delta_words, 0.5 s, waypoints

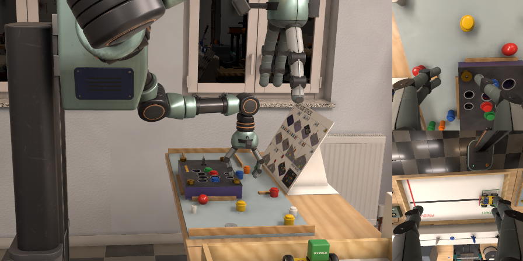R 136 115 798, 0 100 0, -12 0 99, 126, tips 0 -75 146, 12 74 147, -12 74 147. L 172 546 1691, 0 100 1, -100 0 -4, 63, tips 0 41 146, 12 -39 147, -12 -39 146. Base. Camera 649, 1 23 97, 100 -2 0

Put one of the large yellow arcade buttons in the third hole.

R right 1 near 1 tipaway 0 L right 105 down 18 near 182 cw 6 open 1t500500500i500499500m500500500 B500500500
